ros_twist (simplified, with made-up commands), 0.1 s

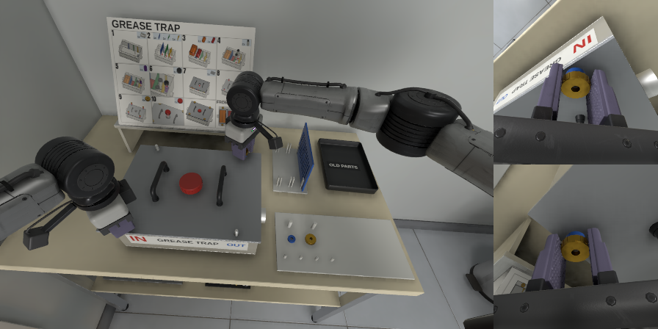R 563 136 177, 0 0 -100, -73 69 0, 27. L 384 419 177, 0 0 -100, 86 51 0, 29. Base. Camera 129 223 615, 65 -15 -75, -17 -98 6

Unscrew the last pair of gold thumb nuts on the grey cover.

right_twist: {linear: {x: 0.000, y: 0.000, z: 0.000}, angular: {x: 0.00, y: 0.00, z: 0.00}}
right_gripper: {position: 0.042}
left_twist: {linear: {x: 0.000, y: 0.000, z: 0.000}, angular: {x: 0.00, y: 0.00, z: 0.00}}
left_gripper: {position: 0.043}
cmd_vel: {linear: {x: 0.000, y: 0.000}, angular: {z: 0.00}}
